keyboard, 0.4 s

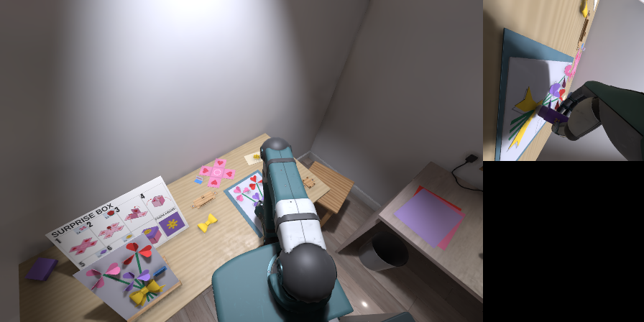R 137 906 446, 53 49 69, -81 5 59, 19, tips 14 29 124, 21 62 125, 4 64 125. Base. Camera 962, 0 78 63, 100 0 0

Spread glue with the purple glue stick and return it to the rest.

> f3 x15 thumb 1 1 -1
